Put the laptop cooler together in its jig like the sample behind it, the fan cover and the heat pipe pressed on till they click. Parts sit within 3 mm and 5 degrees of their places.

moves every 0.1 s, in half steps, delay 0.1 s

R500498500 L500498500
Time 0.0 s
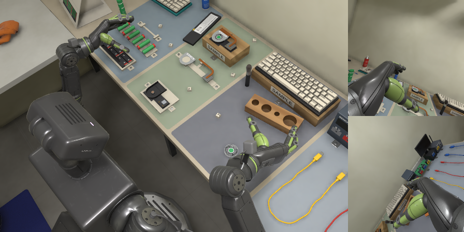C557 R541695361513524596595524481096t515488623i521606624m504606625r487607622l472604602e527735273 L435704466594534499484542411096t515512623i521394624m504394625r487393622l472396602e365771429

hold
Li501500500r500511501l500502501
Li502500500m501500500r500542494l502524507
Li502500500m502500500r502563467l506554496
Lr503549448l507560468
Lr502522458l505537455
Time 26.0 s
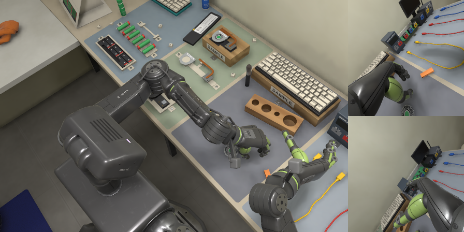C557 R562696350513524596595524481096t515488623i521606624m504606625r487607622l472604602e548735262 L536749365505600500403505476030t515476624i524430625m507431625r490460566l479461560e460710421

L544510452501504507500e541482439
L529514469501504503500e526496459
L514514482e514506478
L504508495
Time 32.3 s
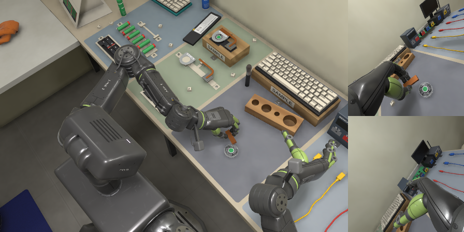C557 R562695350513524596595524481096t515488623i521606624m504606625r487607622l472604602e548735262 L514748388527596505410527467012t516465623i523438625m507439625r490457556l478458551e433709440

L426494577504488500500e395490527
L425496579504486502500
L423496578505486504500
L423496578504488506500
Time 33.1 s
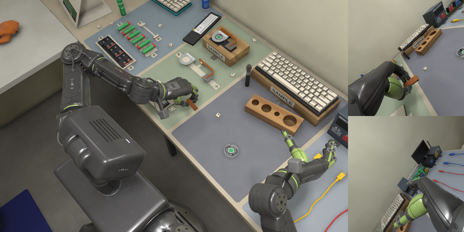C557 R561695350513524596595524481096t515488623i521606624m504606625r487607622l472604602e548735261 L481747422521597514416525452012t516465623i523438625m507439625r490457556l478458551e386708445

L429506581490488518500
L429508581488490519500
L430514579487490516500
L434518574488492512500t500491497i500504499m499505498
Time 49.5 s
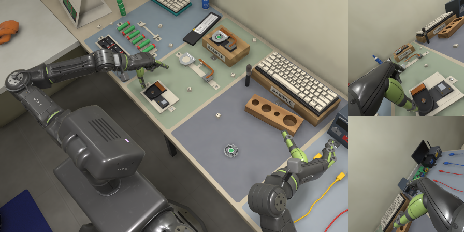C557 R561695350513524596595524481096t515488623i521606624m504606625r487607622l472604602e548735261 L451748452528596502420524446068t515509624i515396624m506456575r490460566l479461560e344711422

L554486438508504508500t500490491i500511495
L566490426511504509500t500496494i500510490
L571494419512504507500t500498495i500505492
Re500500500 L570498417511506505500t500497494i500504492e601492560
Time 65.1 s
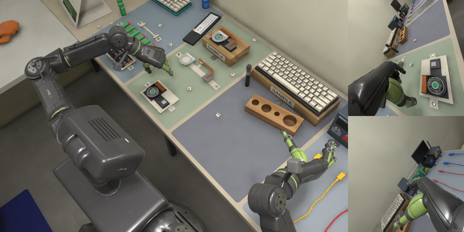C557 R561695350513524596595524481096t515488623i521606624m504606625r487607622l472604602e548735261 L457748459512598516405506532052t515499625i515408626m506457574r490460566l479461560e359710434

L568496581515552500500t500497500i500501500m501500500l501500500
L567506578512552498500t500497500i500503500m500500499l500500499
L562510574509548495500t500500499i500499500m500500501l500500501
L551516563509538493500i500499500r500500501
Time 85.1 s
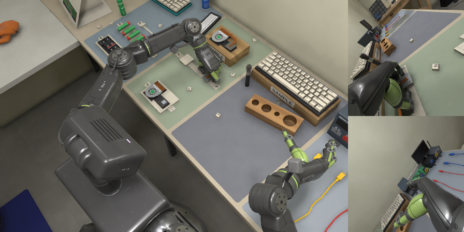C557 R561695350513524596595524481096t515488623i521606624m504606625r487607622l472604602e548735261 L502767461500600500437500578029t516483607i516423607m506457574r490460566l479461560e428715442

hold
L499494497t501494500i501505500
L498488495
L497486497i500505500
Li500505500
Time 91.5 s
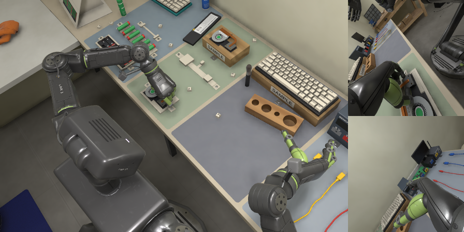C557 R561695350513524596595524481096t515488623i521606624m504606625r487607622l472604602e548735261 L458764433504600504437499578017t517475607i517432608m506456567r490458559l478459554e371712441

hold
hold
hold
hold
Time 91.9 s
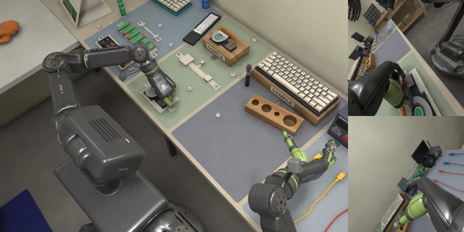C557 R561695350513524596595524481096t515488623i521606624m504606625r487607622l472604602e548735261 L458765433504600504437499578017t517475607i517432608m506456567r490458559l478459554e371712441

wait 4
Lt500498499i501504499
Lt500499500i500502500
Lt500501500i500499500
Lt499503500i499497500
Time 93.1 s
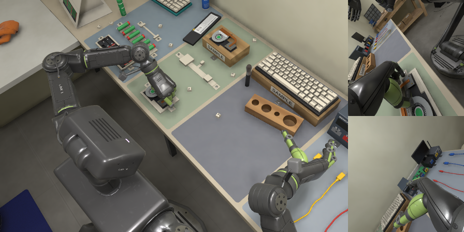C557 R561695350513524596595524481096t515488623i521606624m504606625r487607622l472604602e548735261 L458764433504600504437499578025t516481607i516426608m506457569r490458561l478459555e371712441

Lm500500504r500501503
Lr500500502l500500502
L500498500r500500502
L500494500
L500488500l500501501
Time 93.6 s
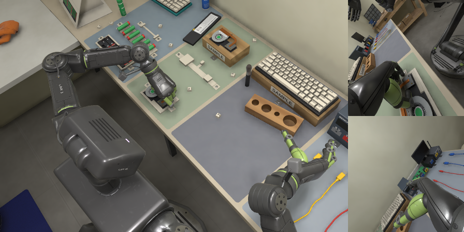C557 R561695350513524596595524481096t515488623i521606624m504606625r487607622l472604602e548735261 L458764434504600504437499578026t516481606i516425607m506457574r490459565l478459558e371712441

L498482499l501502502
L499480497
L499486497
hold
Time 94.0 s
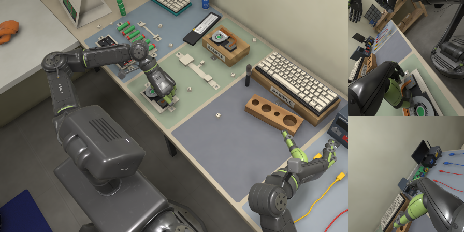C557 R561695350513524596595524481096t515488623i521606624m504606625r487607622l472604602e548735261 L458761434504600504437499578026t516481606i516425607m506457574r490459566l479461560e371712441

hold
L498500499t500496500i500504500
L498500499497500501500t501489500i501511501
L496502498t501489500i501511501
L496502498497500503500i501511500
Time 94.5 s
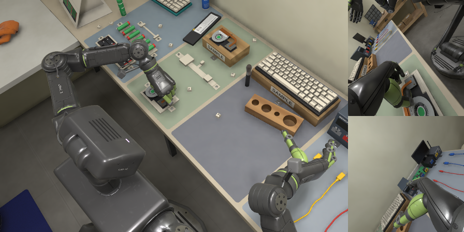C557 R561695350513524596595524481096t515488623i521606624m504606625r487607622l472604602e548735261 L458761433504600504437500578019t517477606i517429608m506457574r490459566l479461560e371712441

L496502498t501495500i501505500
L496502498t500496500i500504500
L496502498499500502500t499502500i500502499l500500499
L496500498497500503500t500504499i501504499m500500498r500500498l500500498
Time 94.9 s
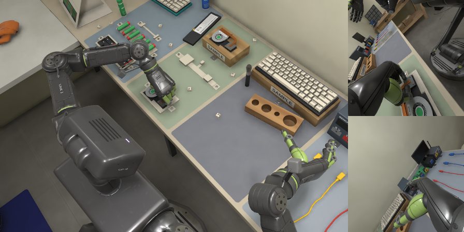C557 R561695350513524596595524481096t515488623i521606624m504606625r487607622l472604602e548735261 L457762433503600502437500578005t518468607i518439608m506457574r490459566l479461560e371712441

L496500498497500503500t500499500i500501500m500500501r499500500l500499500
L496502498t501498499i500502499m500500499r500500499l500500499
L498504499499500502500t500497500i499499500m500500501r500500501l500500501
L498506499t500500499i500501500
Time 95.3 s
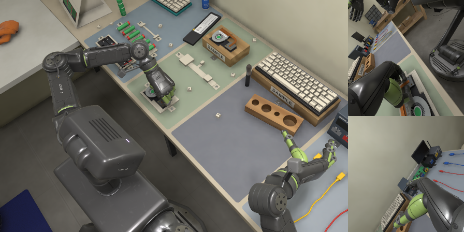C557 R561695350513524596595524481096t515488623i521606624m504606625r487607622l472604602e548735261 L457762433501600500437500578004t517468606i518441607m506457573r490460565l479461559e371712441

L499508497t500499500i500501500m500500498r500500498l500500499
L499512497i500500501m500500501r500501500l501500500
L498518499t500498500i500500501m500500499r500500499l500500499
L497524501t500499500i499497502m500500502r500500501l500500501
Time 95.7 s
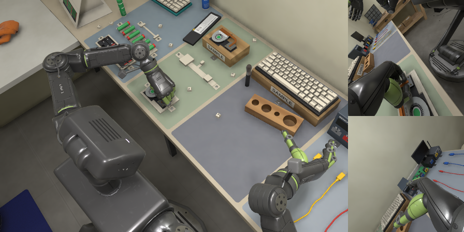C557 R561695350513524596595524481096t515488623i521606624m504606625r487607622l472604602e548735261 L457764433501600500437500578002t518467606i519443605m507457572r490460565l479461559e371713441

L495528502i499496504
L495530502t500500501i498495505
L495532502i499496505
L495532502t500500501i499498504m500500498r500500498l500500498
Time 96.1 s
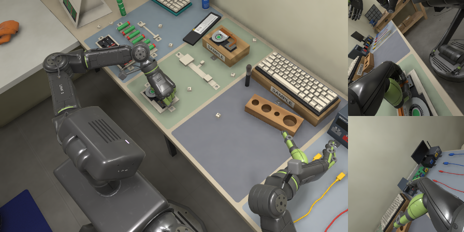C557 R561695349513523596595524481096t515488623i521606624m504606625r487607622l472604602e548735261 L457765433501600500437501578000t518465604i519443603m507457574r490460566l479461559e372713441

L495532502m500500497r500500497l501500497
Lm500500497r500500497e502500501
Lm500500497r500499498l500499498
hold
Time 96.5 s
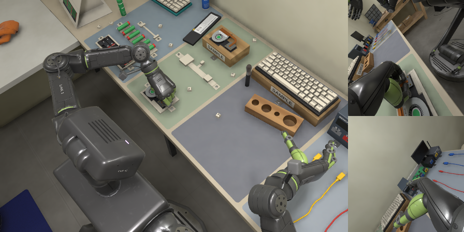C557 R561695349513523596595524481096t515488623i521606624m504606625r487607622l472604602e548735261 L457765433501600500437500577000t517463603i519443602m507457571r490460563l479461557e372713441

hold
L495534502m500499498r500500499l500500499
L494536504
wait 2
L495518502
L495500502
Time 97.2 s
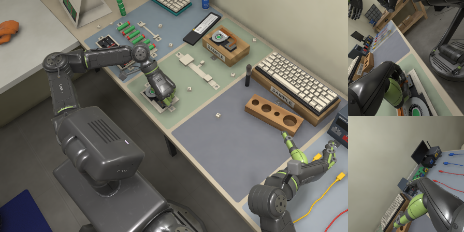C557 R561695349513523596595524481096t515488623i521606624m504606625r487607622l472604602e548735261 L457765433501600500437500577000t518463602i519443601m507456568r490459561l478460555e372712441

L495482502
L495470502t500500501
L496476498t500501502i499498502m500500503r500500502l500500502
L499490497
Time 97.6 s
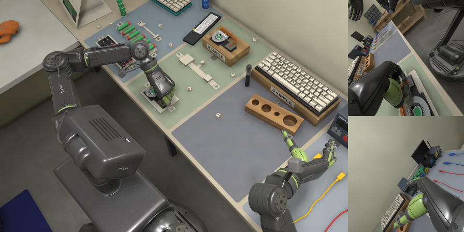C557 R561695350513524596595524481096t515488623i521606624m504606625r487607622l472604602e548735261 L457762433500600500437500578001t517464605i518442606m507456568r490459561l478460555e371712441

Lt500501501i500499501
L500498500m499500502r500500502l500500502
L500494500t500506500i499494500m499500502
L497478501503496499500t499516501i498483500m500500502r500500502
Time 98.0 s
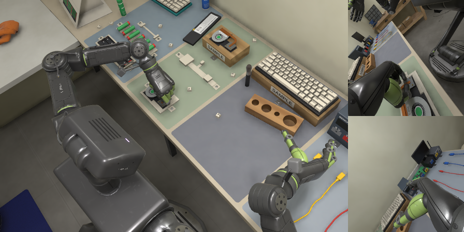C557 R561695350513524596595524481096t515488623i521606624m504606625r487607622l472604602e548735261 L456761433500600500437500578003t517466606i518440608m506456571r490459564l478460558e371711441

L493456501506490496500t498520508i497475513m500500502l501500501
L482436506508482492500t499522515i497469517r500500501l501501501
L474426511510474491500t499530514i500473512
L465424516512470492500t502526508i501485503
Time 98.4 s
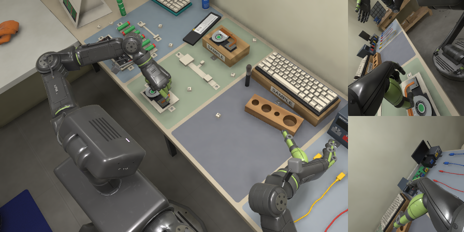C557 R561695350513524596595524481096t515488623i521606624m504606625r487607622l472604602e548735261 L454751434504600505430499571045t516490619i514406624m506456574r490459566l479461559e367710439

L462428519511472489500t500515501i501493499
L464436517508476491500t499506499
L470446514508480492500
L481460509506486496500
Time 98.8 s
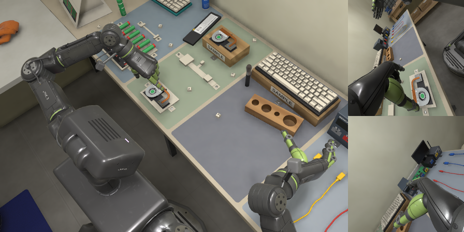C557 R561695350513524596595524481096t515488623i521606624m504606625r487607622l472604602e548735261 L447736438509599513417500556072t516512623i515395624m506456574r490459566l479461559e356708433

L490472504503492497500
L497484503
hold
L500498500
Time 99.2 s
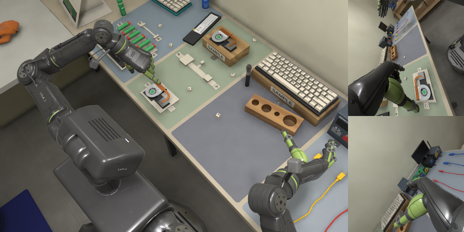C557 R561695350513524596595524481096t515488623i521606624m504606625r487607622l472604602e548735261 L445731439510598516414500551073t515513623i515395624m506456574r490459566l479461559e353708431

hold
hold
hold
hold
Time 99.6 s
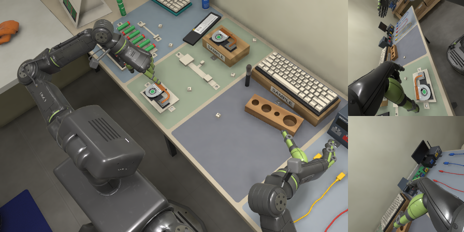C557 R561695350513524596595524481096t515488623i521606624m504606625r487607622l472604602e548735261 L445731439510598516414500552073t515513623i515395624m506456574r490459566l479461559e354708431

hold
hold
hold
hold
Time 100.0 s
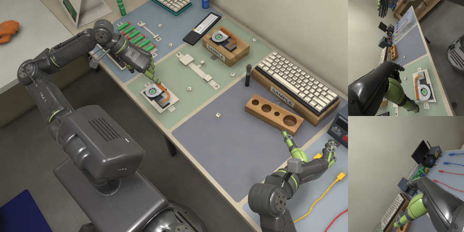C557 R561695350513524596595524481096t515488623i521606624m504606625r487607622l472604602e548735261 L445731439510598516414500552073t515513623i515395624m506456574r490459566l479461559e354708431

done
